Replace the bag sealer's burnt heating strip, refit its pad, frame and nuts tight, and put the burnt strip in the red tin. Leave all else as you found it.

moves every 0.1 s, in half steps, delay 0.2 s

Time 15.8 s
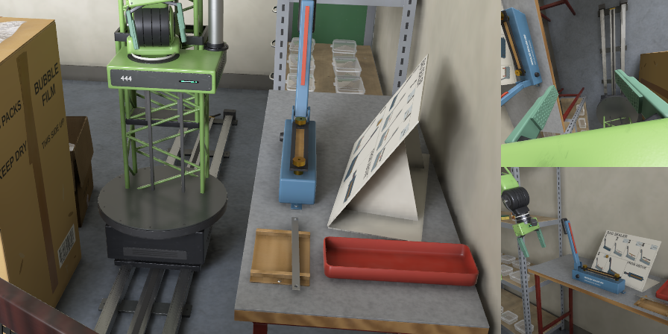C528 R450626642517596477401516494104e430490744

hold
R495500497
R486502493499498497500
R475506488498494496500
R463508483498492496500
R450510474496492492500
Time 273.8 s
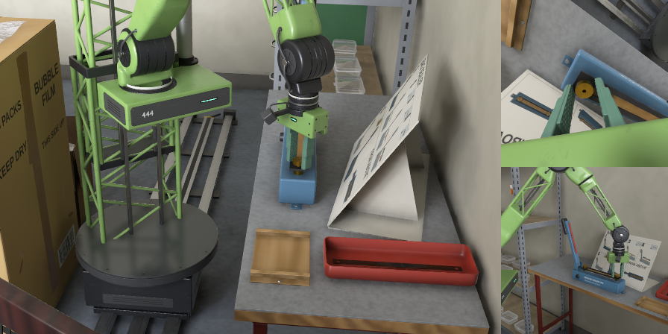C528 R532673575500600500430500571036e490522637

R500500500500422500500
R500500500500422500500
R500500500501422498500
R500500500501432498500
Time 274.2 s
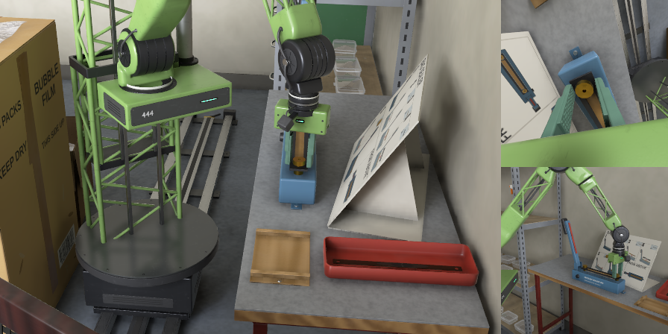C528 R532673575500600500402500519036e490522637

R500500500500448500500
R500500500500470500500
hold
hold
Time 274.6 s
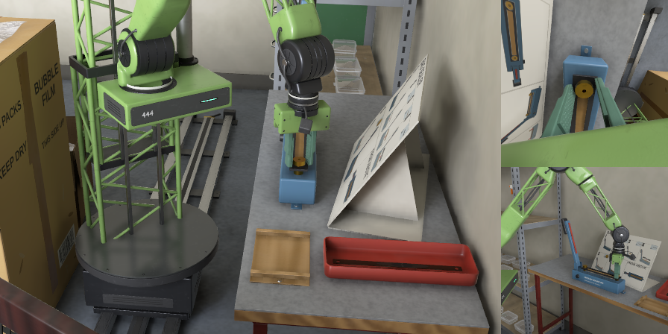C528 R532673575500600500406500466036e490522637

R500500500500502500479
hold
hold
hold
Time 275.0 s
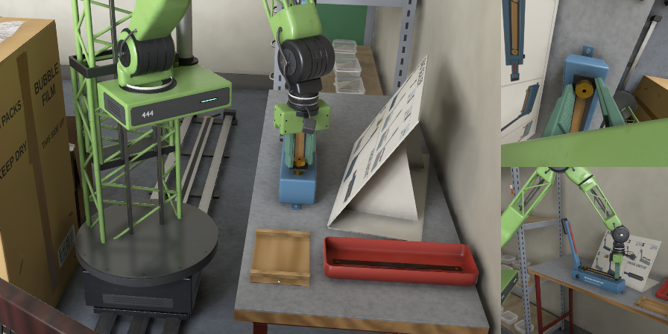C528 R532673575500600500406500465034e490522637

hold
hold
R500500500500504500500
R500500500500530500500
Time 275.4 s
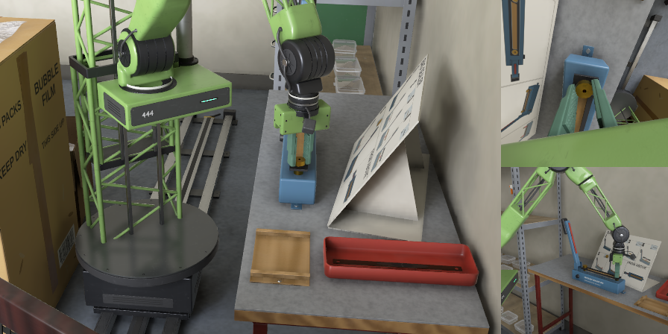C528 R532673575500600500406500465025e490522637

R500500500500562500500
R500500500500578500500
R500500500499582502500
R500500500499582502500
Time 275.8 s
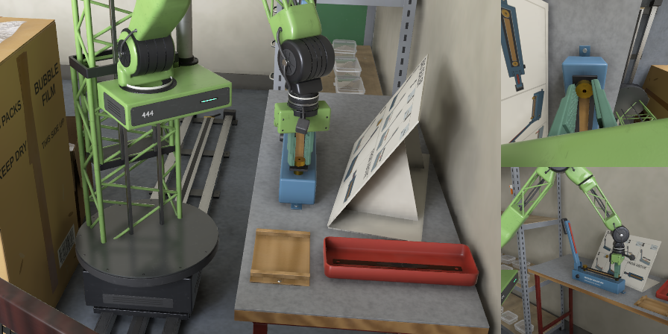C528 R532673575500600500401500488025e490522637

R500500500499582502500
R500500500499582502500
R499500502499582502500
R499500502500582500500
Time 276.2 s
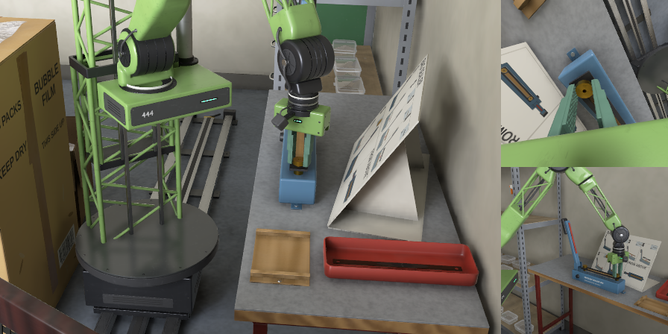C528 R532673575500600500413500548025e490522637

R499500502500582500500
R499500502500582500500
R499500502500582500500
R499500502502582501500
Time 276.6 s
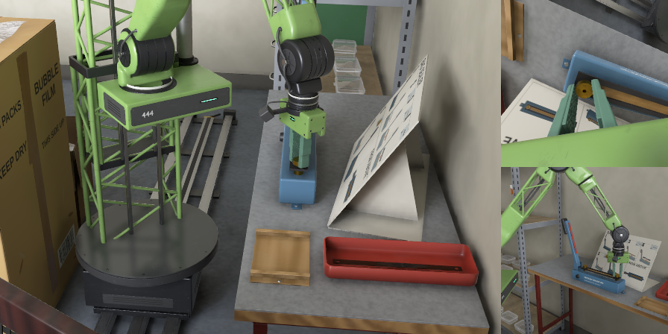C528 R532673575500600500464500593025e490522637

R499500502502580501500
R499500502500580500500
R499500502502582501500
R499500502502582501500
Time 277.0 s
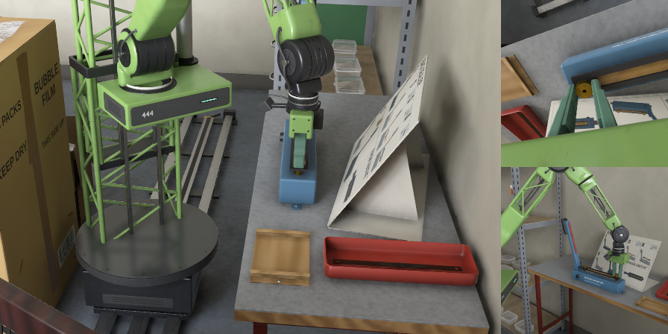C528 R532673575500600500525500597025e490522637

R499500502502582501500
R499500502502582501500
R499500502500582500500
R499500502502582501500
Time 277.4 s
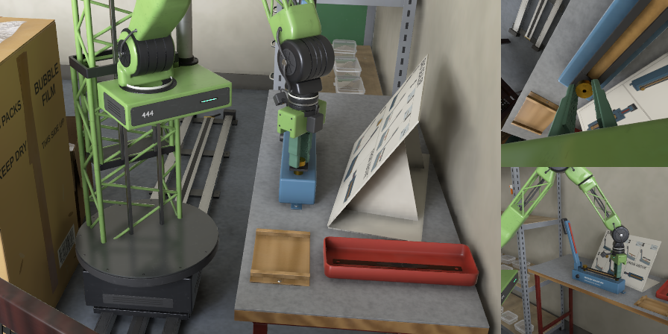C528 R532673575500600500572500570025e490522637

R499500502502582501500
R499500502500582500500
R499500502500582500500
R499500502500584500500
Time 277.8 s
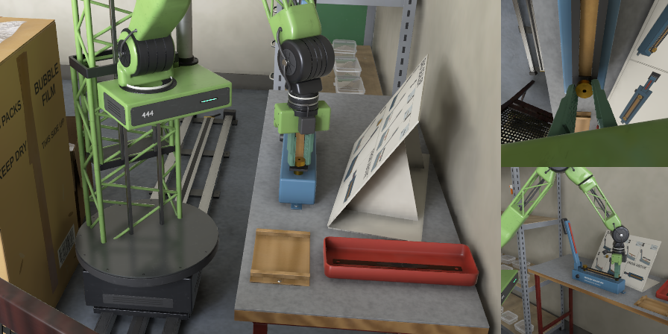C528 R532673575500600500600500508025e490522637

R499500502502584501500
R499500502502584501500
R500500500500578500500
R500500500500564500500
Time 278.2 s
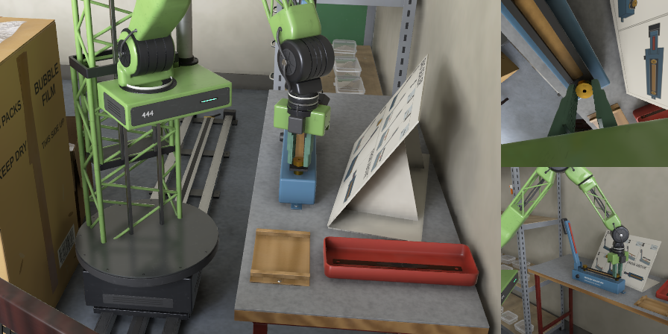C528 R532673575500600500586500449025e490522637

R500500500500546500500
R499500502500524500500
hold
hold
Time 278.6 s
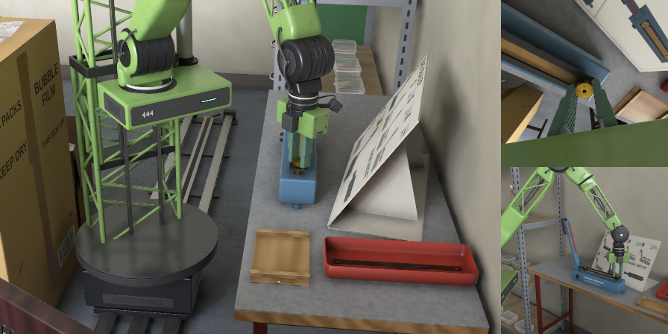C528 R532673575500600500561500421026e490522637

R499500502502534501500
R499500502502566501500
R497500501500576500500
R497500501500574500500
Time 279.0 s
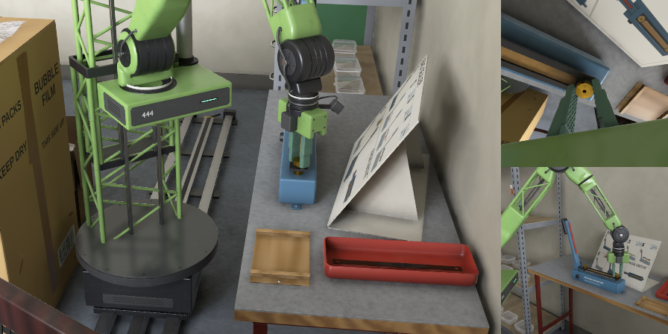C528 R532673575500600500545500411027e490522637

R499500502502562501500
R502500501502548501500
R500500500500528500500
hold
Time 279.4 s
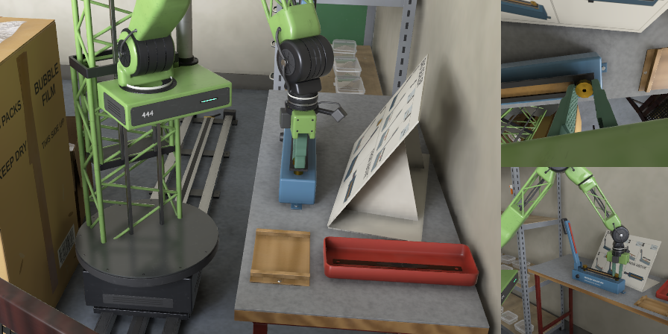C528 R532673575500600500501500400025e490522637

hold
R499500502499504502512
hold
hold
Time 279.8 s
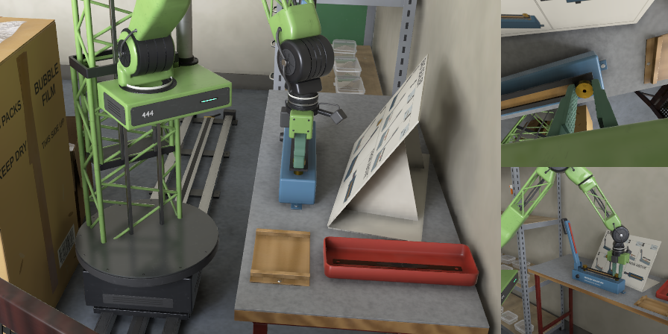C528 R532673575501600500490500400026e490522637

hold
hold
hold
R500492500
R500480500
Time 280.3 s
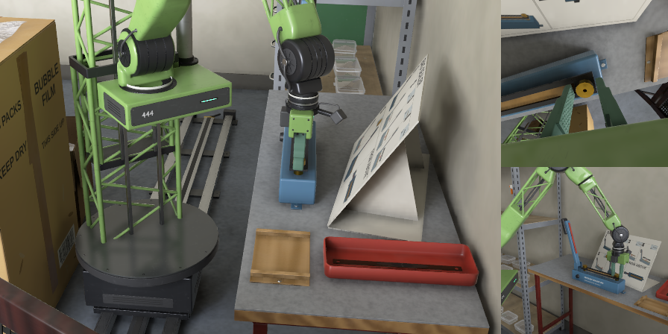C528 R532673575500600500488500401038e490522637

R500468500
R500456500
R496440507495500497500
R492428512488500492540
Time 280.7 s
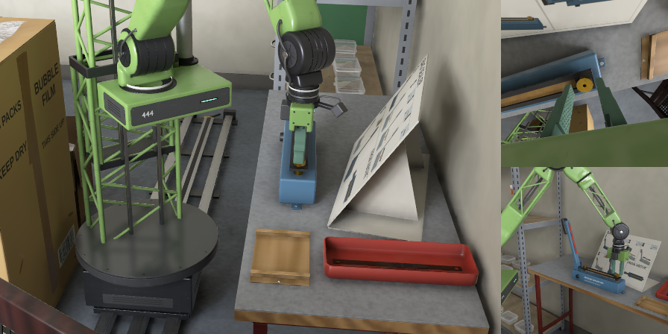C528 R532668575500600500488500401038e489520639

R485428522480500487540
R482438527475500480540
R479450531473500479540
R478460529472500481529
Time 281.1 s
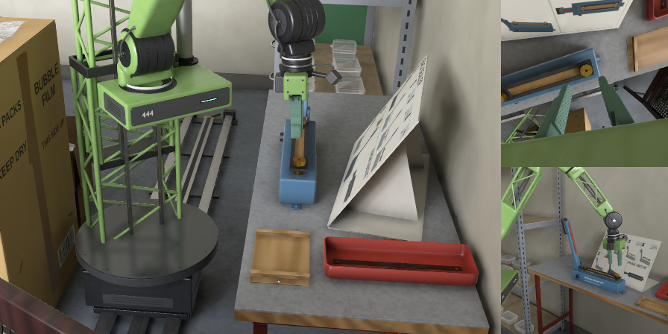C528 R530654579508599488488489401054e481510650

R480470530470500480500
R479472531470500480500
R479474531472500481500
R481474528473500482500
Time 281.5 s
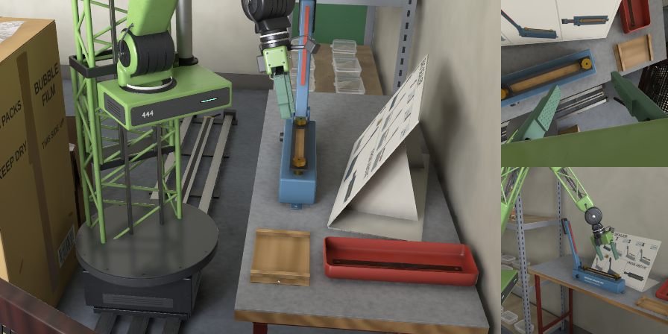C528 R525645585523592467485470406090e470500666

R483476525477500484500
R487482520482500488500
R491488513487500491500
R494494508492500494500
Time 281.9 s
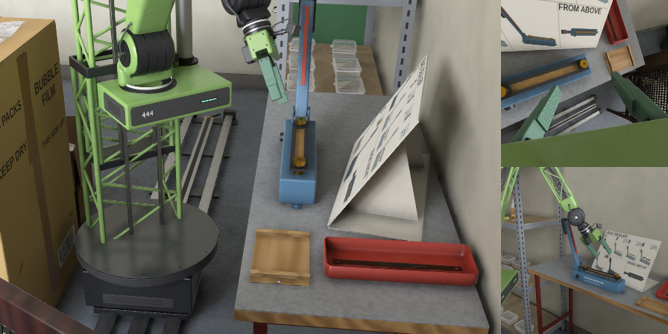C528 R521640591534580451480455413090e463494676

hold
hold
R500500500
hold
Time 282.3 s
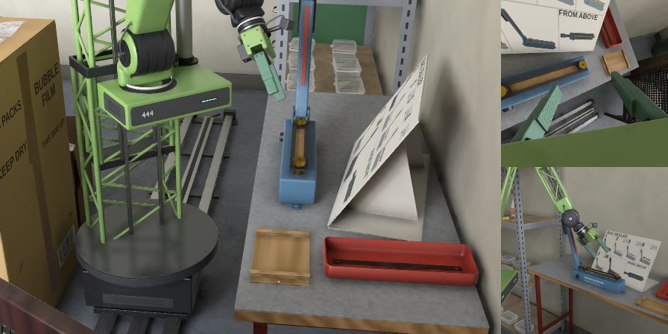C528 R520638593536577447479451415090e461493679

hold
hold
hold
hold
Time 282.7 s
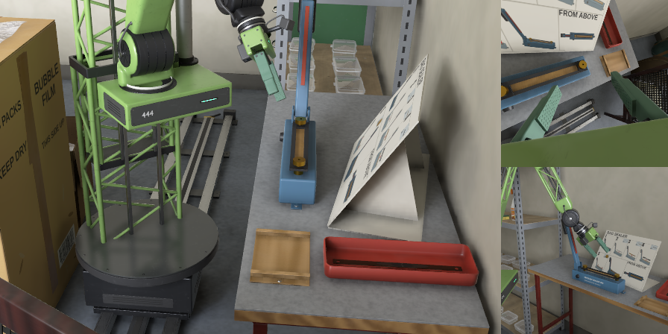C528 R520638593536577447479451415090e461493679

hold
hold
hold
hold
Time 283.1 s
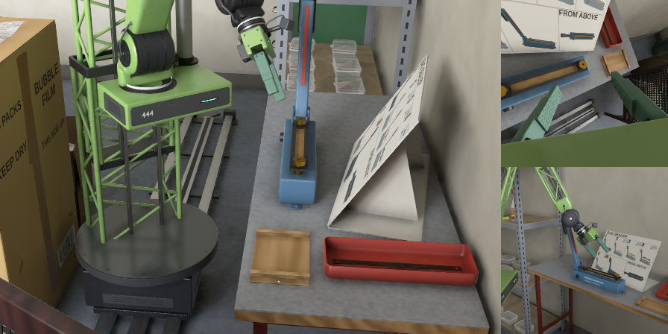C528 R520638593536577447479451415090e461493679

hold
hold
hold
hold
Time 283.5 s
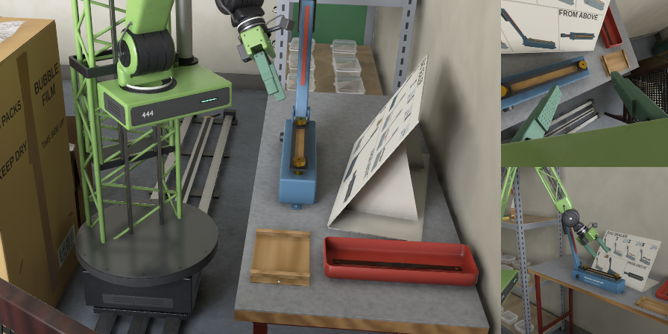C528 R520638593536577447479451415090e461493679

done
